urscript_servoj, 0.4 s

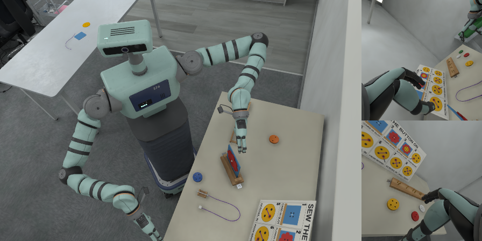R joints 45 56 -36 104 58 -72 63, 577 -234 172, 20 5 -98, 97 14 20, 81, tips 12 -10 103, 18 89 104, 4 89 105. L joints 64 93 -59 133 53 -41 73, 477 220 294, 38 -18 -91, -82 38 -42, 42, tips 12 -12 104, 18 -67 105, 3 -66 105. Torso joints 279. Base. Camera 775 -88 1149, -52 15 -84, 45 89 -12
servoj([0.7842, 0.9795, -0.6332, 1.8219, 1.0201, -1.2534, 1.0958]) # right
rq_move(0) # right
set_thumb([0.012, -0.010, 0.103]) # right
set_index([0.018, 0.089, 0.104]) # right
set_middle([0.004, 0.089, 0.105]) # right
servoj([1.1193, 1.6314, -1.0250, 2.3276, 0.9318, -0.7132, 1.2769]) # left
rq_move(123) # left
set_thumb([0.012, -0.012, 0.104]) # left
set_index([0.018, -0.067, 0.105]) # left
set_middle([0.003, -0.066, 0.105]) # left
set_torso([0.279])
set_base([0.000, 0.000, 0.0000])

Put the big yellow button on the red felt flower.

servoj([0.9865, 0.6860, -0.7493, 1.3697, 1.0041, -1.3016, 1.0672]) # right
rq_move(2) # right
set_thumb([0.012, -0.008, 0.104]) # right
set_index([0.018, 0.085, 0.106]) # right
set_middle([0.004, 0.086, 0.105]) # right
servoj([1.1183, 1.6329, -1.0244, 2.3287, 0.9307, -0.7103, 1.2771]) # left
rq_move(122) # left
